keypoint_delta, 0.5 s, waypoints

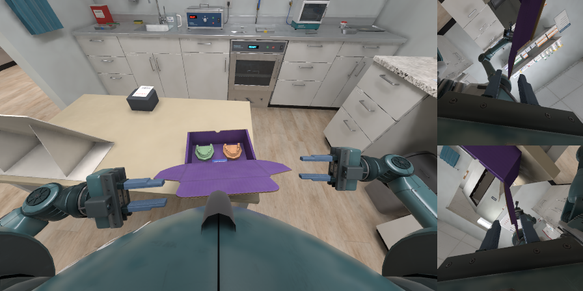R 243 354 229, -99 10 8, 3 77 -63, 40. L -125 299 130, 100 0 9, -6 -78 63, 34. Base. Head 0 49. Camera 1296, 0 75 66, 100 0 0

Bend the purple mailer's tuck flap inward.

R499501500 L550498502502526479498474521 B500500500 E501500
